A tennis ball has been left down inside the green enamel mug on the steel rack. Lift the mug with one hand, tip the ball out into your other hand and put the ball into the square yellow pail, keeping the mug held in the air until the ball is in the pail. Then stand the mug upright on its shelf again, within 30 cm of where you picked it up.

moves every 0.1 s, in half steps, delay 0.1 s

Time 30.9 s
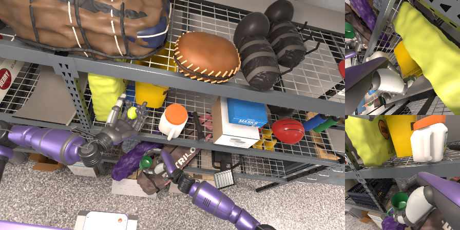C558 R523842358427568506508500600066t526533717i542625719m511625719r483575598l461574589e663757241 L494719401542450576465414463006t587411703i533449680m506309721r481428690l470441668e348755349

L503486503i500500499l501501497
L499496499r500503497l501502496
Li500501499r500504497l501502496
Ll500502496
Lr500503497l500501497
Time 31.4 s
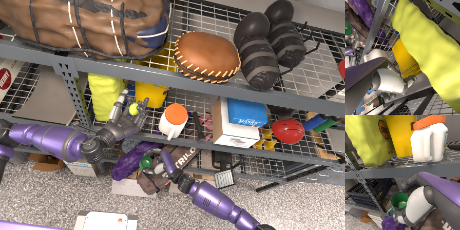C558 R523842358427568506508500600066t526533717i542625719m511625719r483575598l461574589e663757241 L496715403542450576466414462006t587411703i533449679m506309721r482433685l471444661e349752349

L503494497l500501497
L512474505500496500500i500500499l501501496
L522450518501492499500i500501499l501501496
L534428531501488499500i500501499r500502498l501501496
L539420544501486499500i500501499l500501496
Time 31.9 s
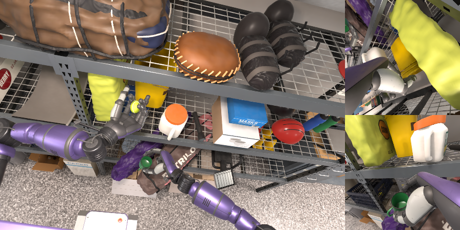C558 R523841358427568506508500600066t526533717i542625719m511625719r483575598l461574589e663757241 L498710406539449576466415460006t587411703i533451678m506309721r482434683l472446655e354749349

L535418554503484497500i500501499l500501496
L532424562501486496500i500501499l500501496
L531434570503486497500i500501499l500501496
L530442577506486497500i500501499l500501496
L530454582507486498500l500501496
